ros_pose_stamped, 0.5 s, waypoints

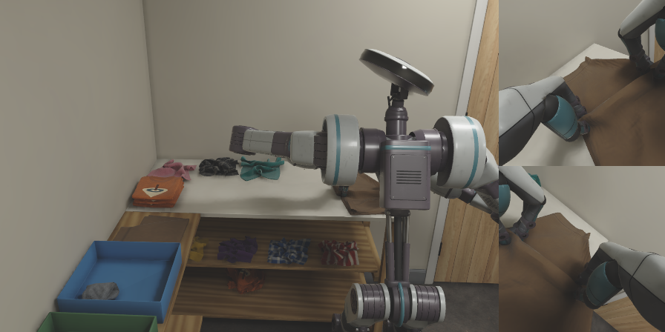R 624 -126 824, 3 1 -100, 98 18 4, 3, tips 22 37 153, 30 59 154, 7 63 155. L 611 69 824, 2 -1 -100, -100 5 -2, 2, tips 23 -38 153, 31 -60 154, 8 -61 154. Base. Camera -1354 394 1815, 91 6 -41, 6 -100 0
right_pose: {position: {x: 0.6236, y: -0.1258, z: 0.8243}, orientation: {x: 0.640, y: 0.769, z: 0.015, w: 0.011}}
right_gripper: {position: 0.0033}
right_thumb: {thumb_x: 0.0220, thumb_y: 0.0369, thumb_z: 0.1529}
right_index: {index_x: 0.0303, index_y: 0.0585, index_z: 0.1536}
right_middle: {middle_x: 0.0068, middle_y: 0.0626, middle_z: 0.1552}
left_pose: {position: {x: 0.6106, y: 0.0694, z: 0.8237}, orientation: {x: -0.687, y: 0.726, z: -0.010, w: 0.005}}
left_gripper: {position: 0.0017}
left_thumb: {thumb_x: 0.0226, thumb_y: -0.0382, thumb_z: 0.1534}
left_index: {index_x: 0.0307, index_y: -0.0597, index_z: 0.1540}
left_middle: {middle_x: 0.0077, middle_y: -0.0608, middle_z: 0.1540}
base: {forward: 0.0000, left: 0.0000, turn_left: 0.000}

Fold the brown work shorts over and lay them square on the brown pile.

right_pose: {position: {x: 0.6236, y: -0.1258, z: 0.8493}, orientation: {x: 0.635, y: 0.772, z: 0.014, w: 0.010}}
right_gripper: {position: 0.0003}
right_thumb: {thumb_x: 0.0248, thumb_y: 0.0710, thumb_z: 0.1408}
right_index: {index_x: 0.0279, index_y: 0.0387, index_z: 0.1439}
right_middle: {middle_x: 0.0069, middle_y: 0.0502, middle_z: 0.1485}
left_pose: {position: {x: 0.6106, y: 0.0694, z: 0.8487}, orientation: {x: -0.687, y: 0.726, z: -0.009, w: 0.006}}
left_gripper: {position: 0.0000}
left_thumb: {thumb_x: 0.0250, thumb_y: -0.0730, thumb_z: 0.1400}
left_index: {index_x: 0.0285, index_y: -0.0400, index_z: 0.1446}
left_middle: {middle_x: 0.0066, middle_y: -0.0510, middle_z: 0.1483}
